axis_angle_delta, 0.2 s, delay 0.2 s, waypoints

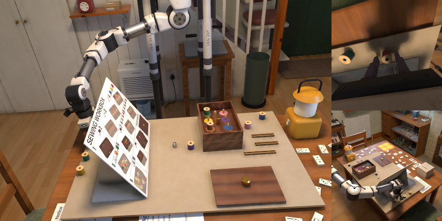R 659 -398 53, 0 12 -99, -100 0 0, 44. Base. Camera 1589 -32 789, -83 -5 -56, 1 100 -9

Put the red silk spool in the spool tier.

position: 0.0 0.0 -0.6; rotation: -0.84 -0.49 0.24 0.1; gripper: 3.9
base: 0.0 0.0 0.0
